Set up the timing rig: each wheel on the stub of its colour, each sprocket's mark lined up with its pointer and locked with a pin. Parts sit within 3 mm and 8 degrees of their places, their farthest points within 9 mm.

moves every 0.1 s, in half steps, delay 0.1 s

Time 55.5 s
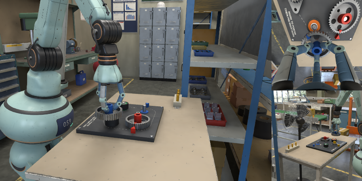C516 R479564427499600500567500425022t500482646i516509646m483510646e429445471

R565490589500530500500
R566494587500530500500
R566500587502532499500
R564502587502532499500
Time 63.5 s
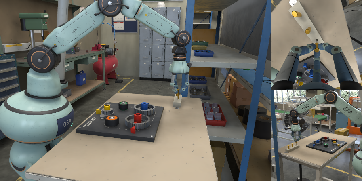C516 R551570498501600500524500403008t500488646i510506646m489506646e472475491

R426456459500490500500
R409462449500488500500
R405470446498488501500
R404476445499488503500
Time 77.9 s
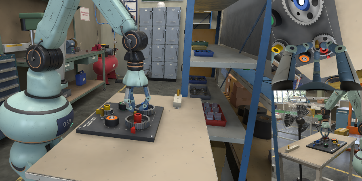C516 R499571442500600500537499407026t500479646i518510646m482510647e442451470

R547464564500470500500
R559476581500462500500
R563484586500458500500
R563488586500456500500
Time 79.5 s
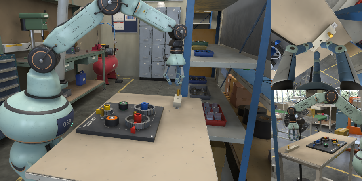C516 R551565514500600499600500504026t500479646i518510646m482510647e470473497

R533532544502482499500
R517526523
R506512508
hold
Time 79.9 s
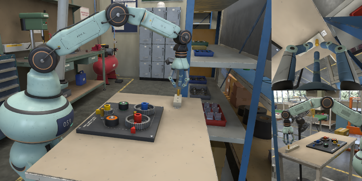C516 R558571522500600500599500516026t500479646i518510646m482510647e477484503

hold
hold
R500514500t500502499i497499499m503498499
R498526501t500505498i493496497m507496497
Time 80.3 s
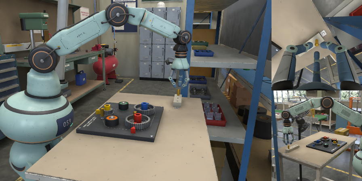C516 R558571522500600500599500515026t500479646i518510646m482510647e477484503

R498526501t500501499i498499499m502499499
R500520500t500503499i496497498m505497498
R500516500t500498502i504502502m496502502
R499514498
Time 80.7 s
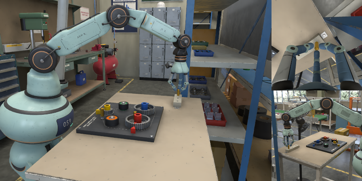C516 R558577523500600500599500515016t500482645i514508644m487507645e478486503

R499508498
Rt500499500
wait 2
Rt500505500i496498500m504498500
hold
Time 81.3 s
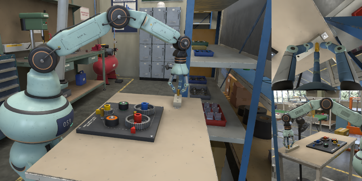C516 R558578522500600500599500515024t500480646i517510646m483510647e478486503

Rt500505500i496498500m505498500
Rt500505500i496498500m505497500
Rt500505500i496498500m505497500
Rt500505500i496498500m505497500
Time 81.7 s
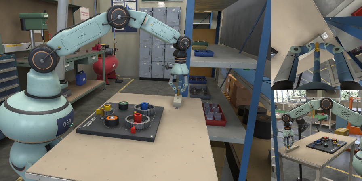C516 R558578522500600500599500515011t500487647i513507647m488507647e478486503

Rt500502499i498499499m503498498
Rt500505497i492495496m508495495
Rt500509495i487493492m513493492
Rt500511494i486492491m514492491
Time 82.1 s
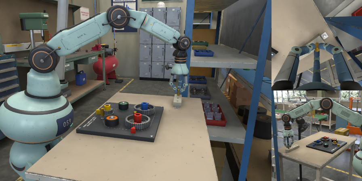C516 R558578522500600500599500515009t500488647i512507647m489506647e478486503

R500490500
R501474502500498500500t500510495i487493492
R499460498
R492452493
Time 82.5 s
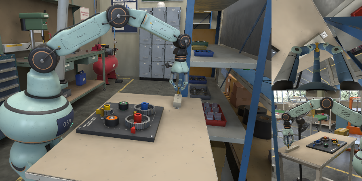C516 R558574522500600500599500516008t500489646i511506646m490506646e477485503

R476448476500502500500
R455448455
R439450438
R432456432500502500500
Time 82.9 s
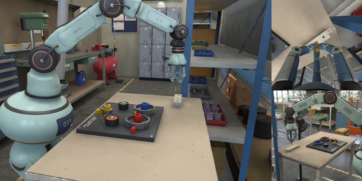C516 R549562514501600500599499515008t500489646i511506646m490506646e468471497

R429460427
R427466426499502503500
R426472424499502503500
R426478424
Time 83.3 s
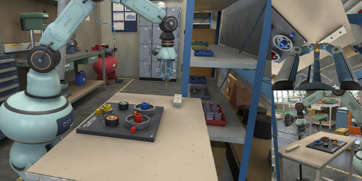C516 R533555497501600500599499514008t500489646i511506646m490506646e453456489

R426484424499502503500
R426488424499504503500
R425496422
R424508425498502501500
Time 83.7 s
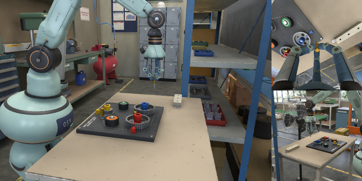C516 R516552480501600500599499512008t500489646i511506646m490506646e440448483

R431526430
R441548439498502501500
R457558454
R476554476
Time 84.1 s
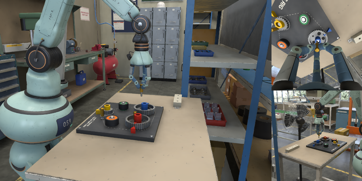C516 R503561467501600500599499511008t500489646i511506646m490506646e435446480

R492536493
R498516501
R500504500
R500500500
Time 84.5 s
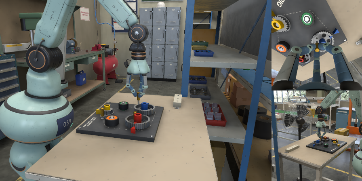C516 R502566466500600499599500511008t500489646i511506646m490506646e437447479

hold
R500506500
R500518500
R500526500
R500524500
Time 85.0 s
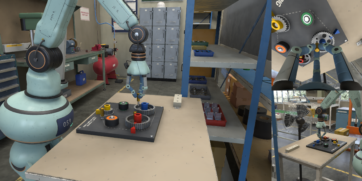C516 R502569466500600499599500511008t500489646i511506646m490506646e439448479

R499520498
R499518498
R500520500m514494492
R501524502
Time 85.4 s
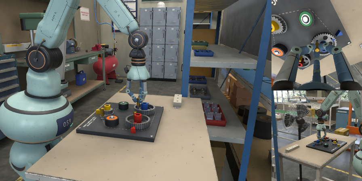C516 R502574466500600499599500511008t500489646i511506646m490506646e442450478

R500526500
R500522500
R500512500
hold
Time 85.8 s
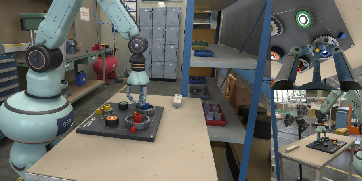C516 R502578466500600499599500511008t500489646i511506646m490506646e445451478

hold
Rt500505498i493496497m507496497
Rt500499500i499500500m500499500
Rt500498500i502501500m498501500
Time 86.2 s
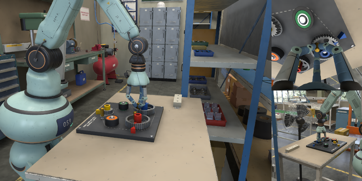C516 R502578466500600499599500511009t500488646i512507647m489506647e445451478

Rt500496500i503502500m497502500
Rt500493500i505503499m495504499
Rt500492501i505503500m495503500
Rt500492501i502502500
